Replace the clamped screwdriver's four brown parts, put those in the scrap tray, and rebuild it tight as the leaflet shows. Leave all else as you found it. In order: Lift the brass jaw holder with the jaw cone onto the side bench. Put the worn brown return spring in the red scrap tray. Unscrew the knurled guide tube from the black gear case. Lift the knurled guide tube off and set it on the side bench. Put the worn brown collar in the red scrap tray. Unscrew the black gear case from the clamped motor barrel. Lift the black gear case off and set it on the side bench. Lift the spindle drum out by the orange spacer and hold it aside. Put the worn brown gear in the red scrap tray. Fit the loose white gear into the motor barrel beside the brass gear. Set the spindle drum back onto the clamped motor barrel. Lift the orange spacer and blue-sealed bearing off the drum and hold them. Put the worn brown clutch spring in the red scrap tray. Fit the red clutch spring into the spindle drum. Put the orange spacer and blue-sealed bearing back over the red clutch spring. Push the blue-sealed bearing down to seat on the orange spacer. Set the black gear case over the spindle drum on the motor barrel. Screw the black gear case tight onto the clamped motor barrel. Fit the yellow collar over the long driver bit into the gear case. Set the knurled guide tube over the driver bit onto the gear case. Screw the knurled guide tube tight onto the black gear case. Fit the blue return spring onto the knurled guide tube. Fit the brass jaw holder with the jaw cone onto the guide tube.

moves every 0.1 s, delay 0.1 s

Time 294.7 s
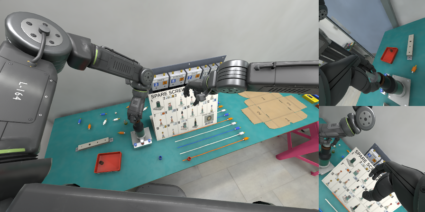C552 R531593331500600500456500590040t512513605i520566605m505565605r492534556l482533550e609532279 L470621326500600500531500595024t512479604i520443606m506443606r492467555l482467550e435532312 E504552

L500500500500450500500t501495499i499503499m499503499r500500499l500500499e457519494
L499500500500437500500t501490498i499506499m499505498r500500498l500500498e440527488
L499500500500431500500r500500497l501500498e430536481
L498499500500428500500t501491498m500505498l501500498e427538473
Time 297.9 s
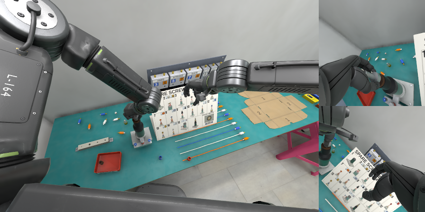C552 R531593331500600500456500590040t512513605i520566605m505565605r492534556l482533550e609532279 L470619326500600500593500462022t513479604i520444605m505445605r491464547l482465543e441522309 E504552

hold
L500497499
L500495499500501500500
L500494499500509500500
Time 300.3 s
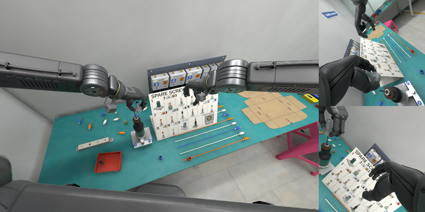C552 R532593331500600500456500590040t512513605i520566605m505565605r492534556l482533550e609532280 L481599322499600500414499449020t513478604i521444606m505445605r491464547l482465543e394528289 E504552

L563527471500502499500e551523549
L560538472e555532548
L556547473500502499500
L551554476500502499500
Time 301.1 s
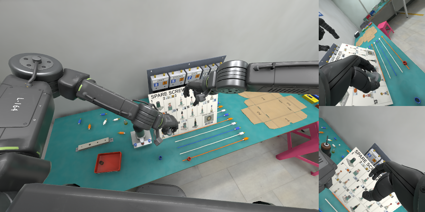C552 R531594331500600500456500590040t512513605i520566605m505565605r492534556l482533550e609532279 L511626308499600500412499452020t513478604i521444606m505445605r491464547l482465543e421550311 E504552

L520575488500502499500e529560499
L515576491500502499500
L510577493
L505573495501502500500
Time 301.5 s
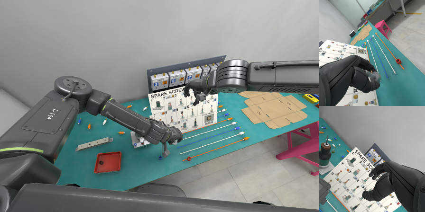C552 R531593331500600500456500590040t512513605i520566605m505565605r492534556l482533550e609532279 L519652305500600499411500454020t513478604i521444606m505445605r491464547l482465543e432573311 E504552

L501565496
L499552498
L498537498e507523490
L498523499
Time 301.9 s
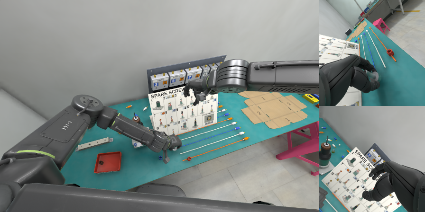C552 R531593331500600500456500590040t512513605i520566605m505565605r492534556l482533550e609532279 L520669305500600500410500455020t513478604i521444606m505445605r491464547l482465543e435586307 E504552

hold
L499505499t500489497i498508498m500505498
Lt500491498i498507498m500504499
hold
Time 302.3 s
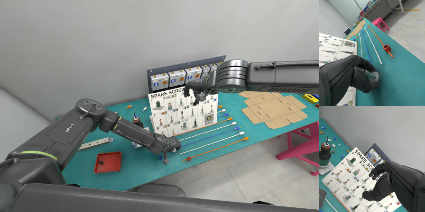C552 R531593331500600500456500590040t512513605i520566605m505565605r492534556l482533550e609532279 L519673305500600500410500455021t513478604i520444606m505445606r491464547l482465543e436588306 E504552

hold
Lt501493499i499504499m500503499
L499498499t500498500i500501500m500501500
Lt500501500i500499500m500499500
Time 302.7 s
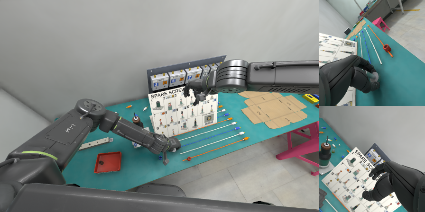C552 R531593331500600500456500590040t512513605i520566605m505565605r492534556l482533550e609532279 L519673305500600500410500455022t512479605i520444605m505445606r491464547l482465543e436588306 E504552

Li500498500m500498500
Lt500501500i500498500m500498500
L500496499t500502500i500497500m500497500
L500486499t500506500i500494500m500493500r500500501l500500501
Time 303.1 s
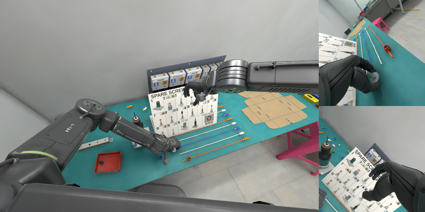C552 R531593331500600500456500590040t512513605i520566605m505565605r492534556l482533550e609532279 L519672305500600500410500455026t512481605i520441606m505442606r491464547l482465543e436588306 E504552

L500473499t500510500i500490500m500489500
L499457500t500507500r500502505l500502504
L496444501i500496500r500501503l500501503e490459515
L489436504l501502503e485450515
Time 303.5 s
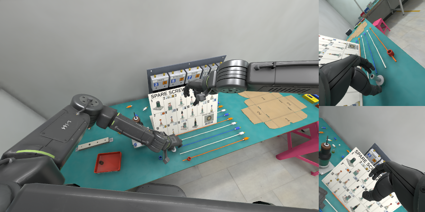C552 R531593331500600500456500590040t512513605i520566605m505565605r492534556l482533550e609532279 L519661305500600500411500455045t512489605i520432606m505432606r492466551l482467546e434581309 E504552

L482432506m500500499r500500502l501501502e478444512
L473433510l501501502e469440507
L466435513e462439500
L460439516r500500502l500500501e458437494
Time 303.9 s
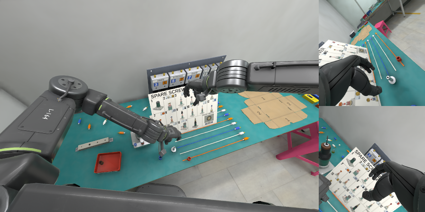C552 R531593331500600500456500590040t512513605i520566605m505565605r492534556l482533550e609532279 L512641308500600501411500455045t512489605i520432606m505432605r492466553l482468549e425563312 E504552

L456442518e455437486
L453445519r500500502e455436479
L451447520l500499501e455438472
L449449522e453448465
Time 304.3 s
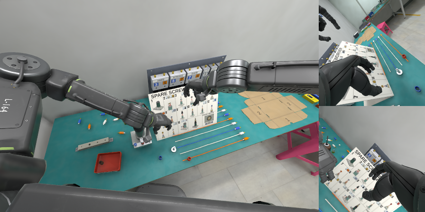C552 R531593331500600500456500590040t512513605i520566605m505565605r492534556l482533550e609532279 L498623314500600501410500456045t512489605i520432606m505432605r492466555l482468550e411544306 E504552

L447452523e448462458
L445456524e447480454
L445462523e448498453
L451472521e456510459
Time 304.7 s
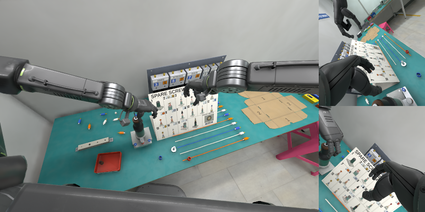C552 R531593331500600500456500590040t512513605i520566605m505565605r492534556l482533550e609532279 L482609321500600500411500455045t512489605i520432606m505432605r492466555l482467550e395535292 E504552

L459486517e468517469
L472507511
L484526506
L494539502e500525505
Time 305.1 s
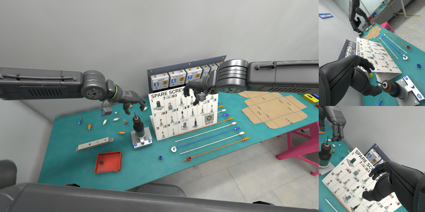C552 R532593331500600500456500590040t512513605i520566605m505565605r492534556l482533550e610532280 L471609326500600500410500456045t512489605i520432606m505432605r492466555l482467550e387540285 E504552

L498544500e504527509
L499540499
L500531499
L500520498
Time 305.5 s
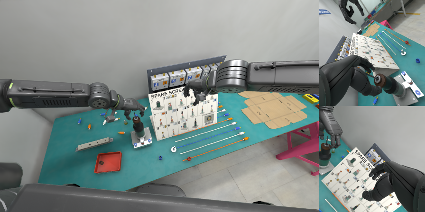C552 R532593331500600500456500590040t512513605i520566605m505565605r492534556l482533550e609532279 L470622326500600500410500455045t512489605i520432606m505432605r492466555l482467550e388548287 E504552

hold
hold
hold
hold
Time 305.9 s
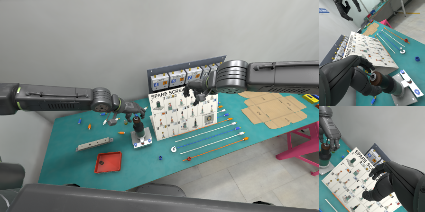C552 R531593331500600500456500590040t512513605i520566605m505565605r492534556l482533550e609532280 L471625326500600500410500455045t512489605i520432606m505432605r492466555l482467550e388550288 E504552

L500500499t500497500i500503500m500503500
L500501499t500495500i500505500m500505500
Li500505500m500505500
Lt500495500i500506500m500505500
Lt500495500i500506500m500505500
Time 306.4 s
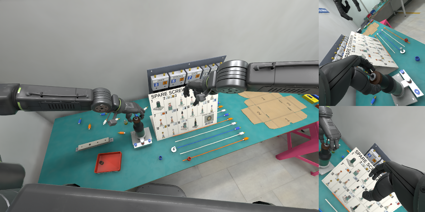C552 R532593331500600500456500590040t512513605i520566605m505565605r492534556l482533550e609532280 L471625326500600500410500455036t512485605i520437606m505437605r492466555l482467550e388550288 E504552

Lt500495500i500506500m500505500
Lt500500499i500502499m500505500
Lt501498499i500503499m501500500
Lt501492499i499505499m500501500
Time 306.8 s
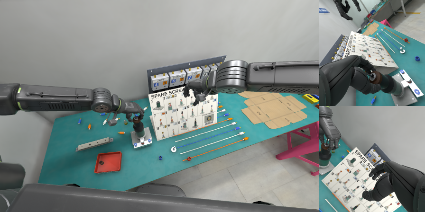C552 R531593331500600500456500590040t512513605i520566605m505565605r492534556l482533550e609532280 L471625326500600500410500455031t512485604i520441605m505442605r492466555l482467550e388550288 E504552

L500498499t501487498i499506499m500503499r500500498l500500498
L500491499t501485497i499508498m499505498l501500498
L500481499r500500497l501500498
L500468499m500505498l501500498
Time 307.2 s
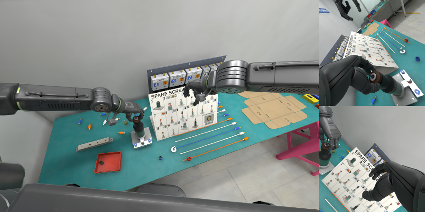C552 R532593331500600500456500590040t512513605i520566605m505565605r492534556l482533550e609532280 L471624326500600500411500455028t512482604i520441605m505442605r492466554l482467548e388550287 E504552

L501458499t501489498i499507499m500504499r500500498
L501452498t501491498m500503499r500500498l500500498
L500452498500501500500t501490498r500500498l500500498
L496460494500503500500t501489498m500504499r500500498
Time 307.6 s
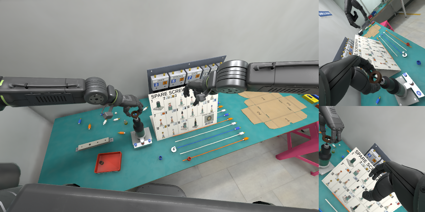C552 R532593331500600500456500590040t512513605i520566605m505565605r492534556l482533550e609532280 L471609326500600500410500455029t512483604i520441606m505442605r492466551l482467546e386544284 E504552

L490473488500507500500t501487497i499508498r500500498l500500498
L480494478500512500500t501486497r500499498
L470513468500518500500t501488498l500499499
L462529461499522500500t502487497m500505498r500499499l500499499
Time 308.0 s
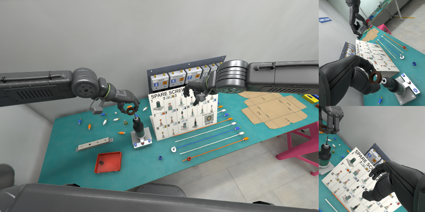C552 R531593331500600500456500590040t512513605i520566605m505565605r492534556l482533550e609532279 L465605321500600501406500465028t512482604i521441606m505442605r492465548l482466544e381545277 E504552

L459539458499525500500r500499499
L459546457500526500500l500499499
L460550458500527500500
L461553459500527500500
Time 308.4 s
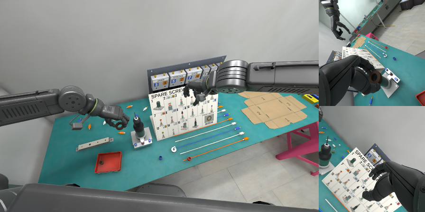C552 R532593331500600500456500590040t512513605i520566605m505565605r492534556l482533550e610532280 L453618308500600500400500492028t512482604i521441606m505442605r492465548l482465543e375552264 E504552

L463555461500527500500
L465557463500527501500
L467559465500527501500
L470562468500527501500
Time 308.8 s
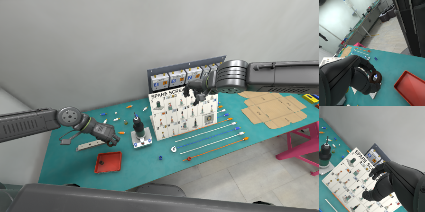C552 R532593331500600500456500590040t512513605i520566605m505565605r492534556l482533550e609532280 L442636297500600500402500520028t512482604i521441606m505442605r492465547l482465543e373556259 E504552

L473564472500527501500e507520516
L478566477500527501500e511524525
L484566482500525500500e515529530
L491561488500518500500e518528533
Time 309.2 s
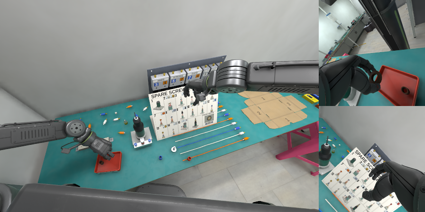C552 R532593331500600500456500590040t512513605i520566605m505565605r492534556l482533550e609532280 L435653290500600500410500544028t512482604i521441606m505442605r492465547l482465543e375560263 E504552

L496553494501511500500
L499539497
L500527498
hold
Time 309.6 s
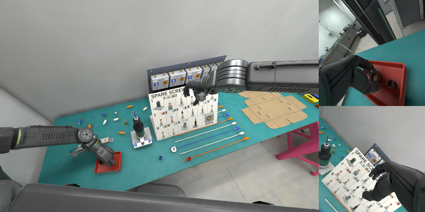C552 R532593331500600500456500590040t512513605i520566605m505565605r492534556l482533550e609532279 L433671287500600500417501555027t513481604i521441606m505443604r492465547l482465543e380569272 E504552

L500507499
hold
hold
hold
Lt500491499i499506499m500502500
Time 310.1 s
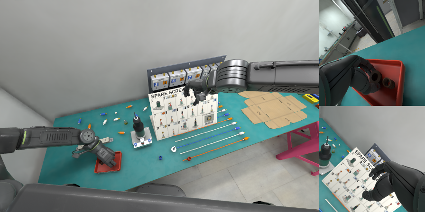C552 R532593331500600500456500590040t512513605i520566605m505565605r492534556l482533550e609532280 L433672287500600500417500556027t512482604i521441605m505443604r492465547l482465543e381570273 E504552

L500500500t500497500i500502500m500501500
Lt500501500i500499500m500499500
L500499500i500498500m500499500
Lt500501500i500498500m500498500
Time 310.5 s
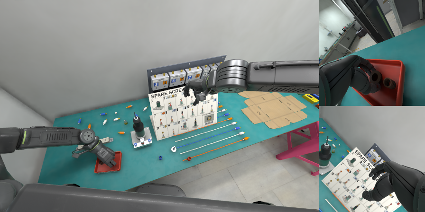C552 R532593331500600500456500590040t512513605i520566605m505565605r492534556l482533550e609532280 L433672288500600500417500556029t512483604i521441605m505442605r492465547l482465543e381570273 E504552

L500496499t500502500i500497500m500497500
L500486499t500506500i500492500m500493500r500500501l500501501
L501472499t500506500i499492500m500492500r500501504
L504455502498499501500t500504500i499495500r500501503l500501504
